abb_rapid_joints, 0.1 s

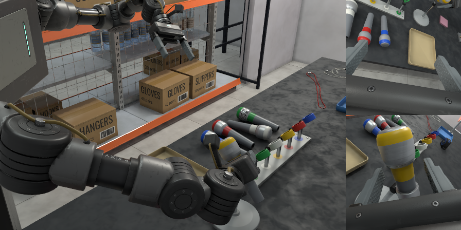R joints 82 31 -105 49 -4 57 -146, 736 -180 162, 20 93 -31, 79 4 62, 65. L joints 56 60 -32 120 -65 1 -71, 546 257 262, 51 -67 -55, -63 -72 29, 110. Torso joints 721. Camera 680 -857 646, -12 87 -48, 99 13 0
T_ROB_R: MoveAbsJ [81.7,31.0,-104.5,48.6,-4.2,56.8,-146.5], vmax, fine, tool0;
T_ROB_R: g_MoveTo 64.8;
T_ROB_L: MoveAbsJ [56.4,60.3,-32.0,119.9,-65.0,0.5,-71.0], vmax, fine, tool0;
T_ROB_L: g_MoveTo 110.0;
Set_torso [720.9];

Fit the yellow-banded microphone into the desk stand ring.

T_ROB_R: MoveAbsJ [82.5,33.4,-105.0,50.1,-4.3,57.8,-146.5], vmax, fine, tool0;
T_ROB_L: MoveAbsJ [56.5,60.3,-32.0,120.0,-65.1,0.5,-70.8], vmax, fine, tool0;
